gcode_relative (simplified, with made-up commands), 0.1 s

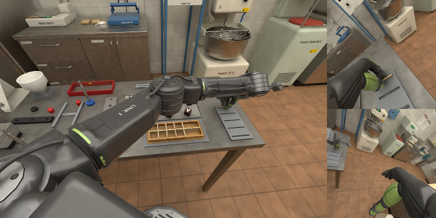R 391 -413 348, 0 0 -100, 100 0 0, 96, tips 15 -12 123, 21 106 124, 4 106 125, -13 107 122, -28 104 102. L 634 -29 26, 0 0 -100, -85 -53 0, 2, tips 15 -38 125, 24 -55 126, 7 -55 126, -10 -40 66, -21 -39 60. Base. Head 27 47. Camera 93 32 483, 61 31 -73, 45 -89 0

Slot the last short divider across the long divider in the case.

T2 G91 G1 X0.1 Y0.5 Z3.1 A0.0 B0.0 C0.0 S0.0
T2 M100 (thumb) 0.1 -2.7 -1.3
T2 M100 (little) -0.1 0.0 -1.0
